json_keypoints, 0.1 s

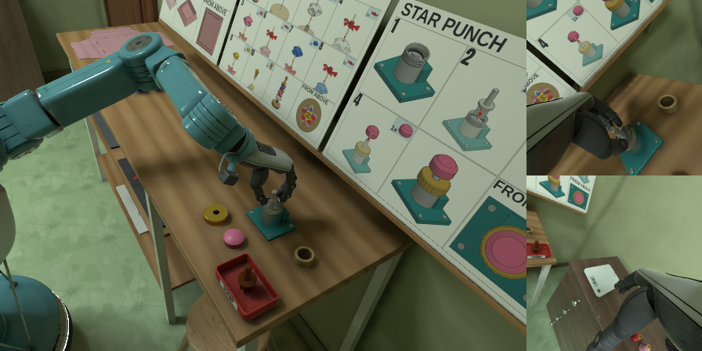R 567 -27 273, 0 0 -100, 100 0 0, 96, tips 15 -12 123, 21 106 124, 4 106 125. L 656 462 76, 6 7 -100, -56 -82 -9, 22, tips 15 -28 124, 24 -66 126, 6 -66 125. Base. Camera 900 -24 581, -37 67 -64, 84 54 8
{"right": {"points": [566.7, -26.8, 392.9, 508.7, -26.7, 272.9, 624.7, -26.7, 272.9], "thumb": [15.0, -11.9, 123.1], "index": [21.2, 105.6, 124.3], "middle": [4.0, 106.2, 125.3]}, "left": {"points": [648.9, 454.0, 195.3, 644.1, 445.0, 73.9, 667.8, 479.7, 77.7], "thumb": [15.3, -28.5, 124.4], "index": [23.9, -65.7, 125.7], "middle": [5.8, -65.7, 125.5]}, "base": [0.0, 0.0, 0.000]}

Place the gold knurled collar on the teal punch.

{"right": {"points": [566.7, -26.8, 393.0, 508.6, -26.8, 273.0, 624.6, -26.8, 273.0]}, "left": {"points": [644.3, 451.4, 217.9, 633.1, 433.3, 95.6, 668.4, 485.4, 101.0], "thumb": [15.3, -14.7, 124.4], "index": [23.9, -78.4, 125.7], "middle": [6.4, -78.4, 125.5]}, "base": [-0.1, -0.1, 0.000]}
